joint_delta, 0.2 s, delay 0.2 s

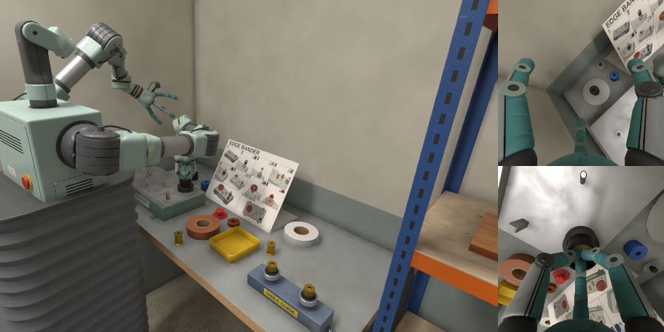R joints 81 4 -88 72 -133 106 -145, 535 36 930, 1 2 -100, 100 -2 1, 1, tips 0 -8 145, 7 5 146, -8 4 146. L joints 137 -12 144 107 -50 -75 -11, 623 231 1183, 71 -41 -57, -50 -87 0, 142, tips 0 82 147, 71 -41 147, -71 -41 147. Torso joints 408. Base. Camera -314 -906 1486, 76 54 -36, 59 -81 5

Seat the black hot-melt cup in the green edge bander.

R477496492483493480498513t500494504i508501503m495503504 L497501500492497502505500 T499
